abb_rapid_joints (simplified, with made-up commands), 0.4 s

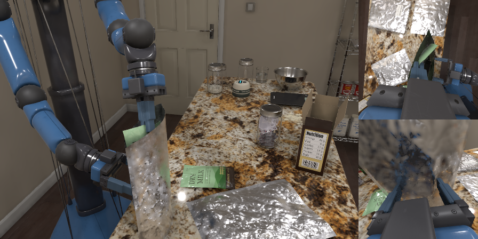R joints -10 34 49 78 -32 -84, 778 28 1084, 72 66 -21, 68 -74 0, 94. L joints -11 72 34 4 -81 -39, 831 49 1262, 41 -15 -90, -73 -65 -22, 2. Torso joints 821. Camera 1427 -189 1601, -78 43 -45, 49 87 -3
T_ROB_R: MoveAbsJ [-10.2,34.3,48.8,78.3,-32.4,-83.8], v10, fine, tool0;
T_ROB_R: g_MoveTo 94.0;
T_ROB_L: MoveAbsJ [-11.4,72.2,34.1,4.0,-80.5,-39.3], v10, fine, tool0;
T_ROB_L: g_MoveTo 1.8;
Set_torso [820.9];

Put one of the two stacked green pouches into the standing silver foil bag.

T_ROB_R: MoveAbsJ [-10.2,34.2,48.9,78.2,-32.4,-83.7], v10, fine, tool0;
T_ROB_L: MoveAbsJ [-10.9,72.8,35.4,4.3,-82.6,-39.6], v40, fine, tool0;
T_ROB_L: g_MoveTo 15.8;
